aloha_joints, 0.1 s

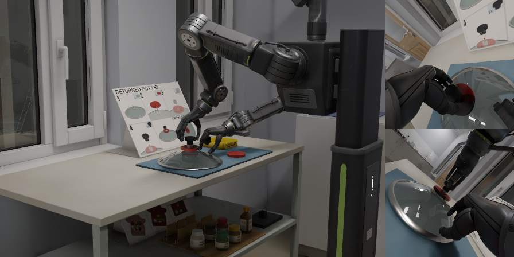R joints 55 36 -92 101 2 -10 57, 475 45 43, 25 47 -85, 40 75 53, 18, tips 13 18 104, 13 61 106, 5 36 63, -8 34 56, -18 33 50. L joints 115 14 -141 114 72 -70 148, 480 141 103, -1 0 -100, -67 -75 0, 48, tips 12 -9 104, 18 -70 106, 3 -70 106, -10 -69 102, -23 -71 92. Torso joints 675. Base. Camera -732 1701 494, 60 -78 -18, -79 -61 0
[2.005, 0.252, -2.466, 1.982, 1.251, -1.227, 2.583, 0.60, 0.012, -0.009, 0.104, 0.018, -0.070, 0.106, 0.003, -0.070, 0.106, -0.010, -0.069, 0.102, -0.023, -0.071, 0.092, 0.964, 0.626, -1.612, 1.763, 0.038, -0.167, 1.001, 0.22, 0.013, 0.018, 0.104, 0.013, 0.061, 0.106, 0.005, 0.036, 0.063, -0.008, 0.034, 0.056, -0.018, 0.033, 0.050, 0.675, 0.000, 0.000, 0.000]

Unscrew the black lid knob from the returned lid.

[1.987, 0.526, -2.461, 2.154, 0.751, -1.016, 2.098, 0.60, 0.012, -0.009, 0.104, 0.018, -0.070, 0.106, 0.004, -0.070, 0.105, -0.010, -0.070, 0.102, -0.023, -0.071, 0.092, 0.952, 0.620, -1.604, 1.755, 0.031, -0.162, 1.000, 0.27, 0.014, 0.014, 0.105, 0.012, 0.061, 0.105, 0.005, 0.036, 0.063, -0.009, 0.034, 0.056, -0.018, 0.033, 0.050, 0.675, 0.000, 0.000, 0.000]
